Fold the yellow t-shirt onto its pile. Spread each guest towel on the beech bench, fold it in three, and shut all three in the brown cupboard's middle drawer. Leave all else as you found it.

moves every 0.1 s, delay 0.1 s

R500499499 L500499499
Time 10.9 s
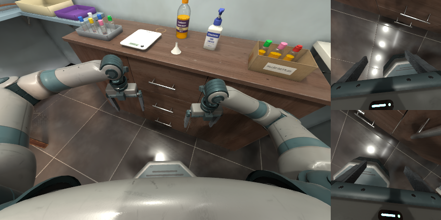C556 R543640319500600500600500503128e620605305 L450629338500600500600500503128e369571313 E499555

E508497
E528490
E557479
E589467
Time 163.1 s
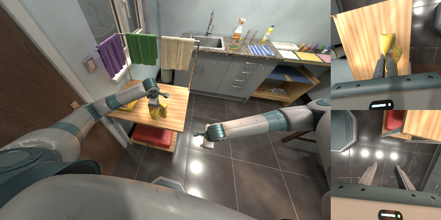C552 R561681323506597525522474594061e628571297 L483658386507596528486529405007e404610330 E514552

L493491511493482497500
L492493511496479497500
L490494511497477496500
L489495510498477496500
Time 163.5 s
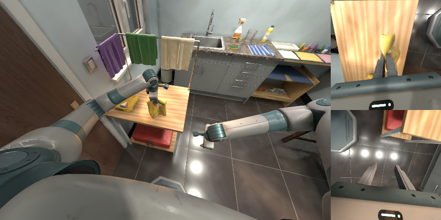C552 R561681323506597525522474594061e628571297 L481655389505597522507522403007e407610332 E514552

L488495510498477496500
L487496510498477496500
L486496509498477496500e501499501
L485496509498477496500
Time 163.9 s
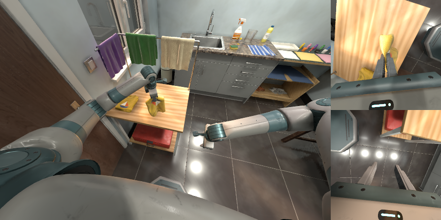C552 R561681323506597525522474594061e628571297 L478654392504598521529519406007e407610331 E514552

L484497509498477496500
L484496509498477496500
L483497508498477496500
L483497508498477496500
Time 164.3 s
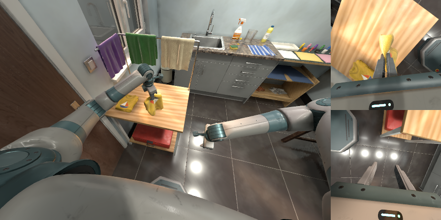C552 R561681323506597525522474594061e628571297 L473654396503598519552515416007e407610331 E514552

L482497508498477496500
L482497508498477497500
L482497509498477497500
L483497509498477496500
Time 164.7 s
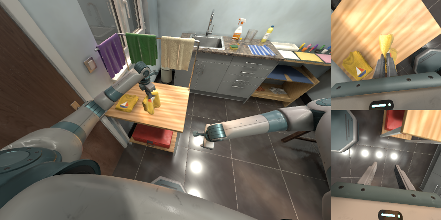C552 R561681323506597525522474594061e628571297 L467653398502598518572510432007e406611330 E514552

L483497509498477496500
L482497509498477496500
L482497509498477496500
L482496510498477496500
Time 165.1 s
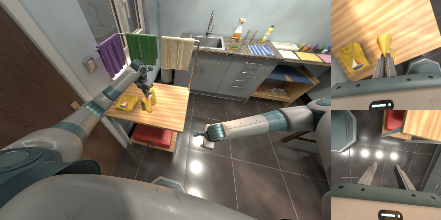C552 R561681323506597525522474594061e628571297 L462653402503599516587505452007e406611330 E514552

L483496510498477496500
L483496511498477496500
L484496511499477496500
L484496511500477496500
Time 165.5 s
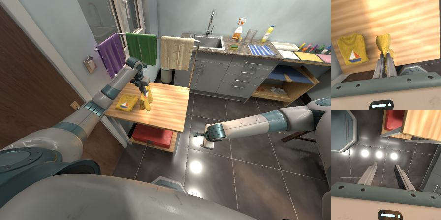C552 R561681323506597525522474594061e628571297 L456652406504599514598500478007e406611330 E514552

L484495511500477496500
L484496512500477496500
L484495512500477496500
L484495512501478496500
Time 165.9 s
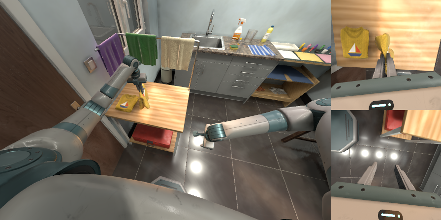C552 R561681323506597525522474594061e628571297 L451651409504599514600496500007e406611330 E514552

L483495512501477496500
L483495512501477496500
L483495512500477496500
L483495513501477496500
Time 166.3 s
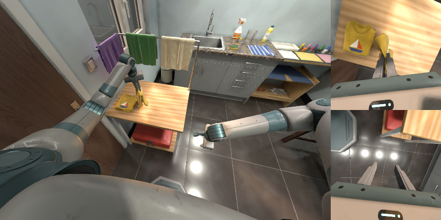C552 R561681323506597525522474594061e628571297 L446650414505599516597491524006e407611330 E514552

L482495513501477496500
L482495514501477496500
L481495514500477496500
L481496515500477496500
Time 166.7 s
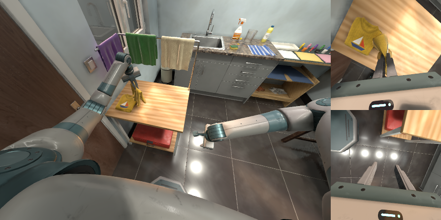C552 R561681323506597525522474594061e628571297 L440649418506598518587487548006e407611331 E514552

L481496515500477496500
L480496516501477496500
L480497517501477496500
L479497518501477496500
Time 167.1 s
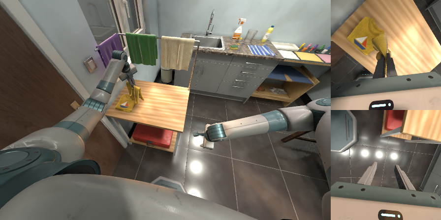C552 R561681323506597525522474594061e628571297 L433648424506598519569482570006e409609333 E514552

L478497519503478496500
L477497521505480494500
L476498525508482493490
L474499529511483491500
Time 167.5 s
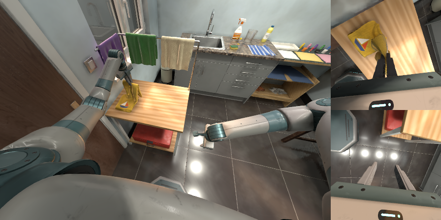C552 R561681323506597525522474594061e628571297 L427648430506597523553477582005e409607334 E514552

L473500532514484491500
L472500534515484491500
L474500533514485492500
L476500530513487493500
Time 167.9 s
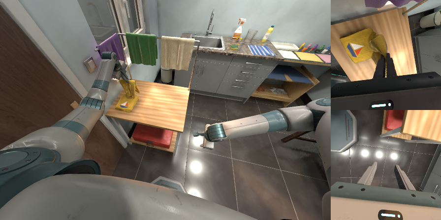C552 R561681323506597525522474594061e629571297 L419648441511592537535462586005e407607333 E514552

L482500524510490494500
L487499517508493496500
L492498510505496497500
hold
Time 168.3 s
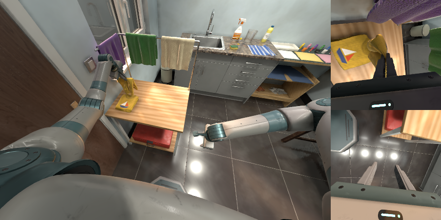C552 R561681323506597525522474594061e629571297 L412649449512587548522451584005e407607333 E514552

hold
hold
hold
hold
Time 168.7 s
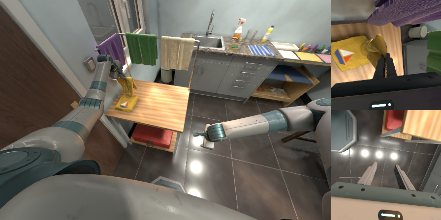C552 R561681323506597525522474594061e629571297 L412648449512587548522450584005e406607333 E514552

L501498498
L502497498
L503497498
hold
L502498498
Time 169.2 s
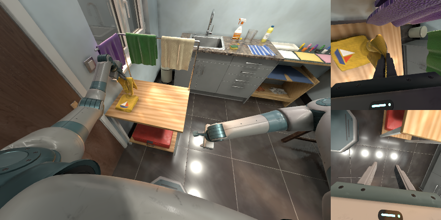C552 R561681323506597525522474594061e629571297 L412648449512587548522450584005e407607333 E514552

hold
hold
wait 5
L501500502500499500500
L502501506499499500500
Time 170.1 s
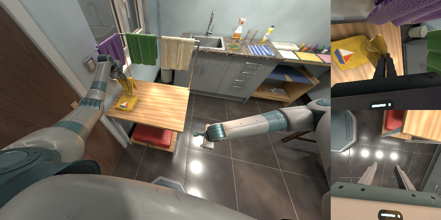C552 R561681323506597525522474594061e629571297 L412648449512587548522450584005e407608333 E514552

L503504510
L503506512498500500500
L502508508
L501509503500499500500
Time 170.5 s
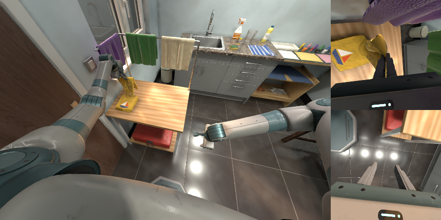C552 R561681323506597525522474594061e629571297 L413650453512588547521452585005e410603337 E514552

L499510494502499500500
L498511487504499500500e491520485
L496511482505500499500
L496512480505500499500
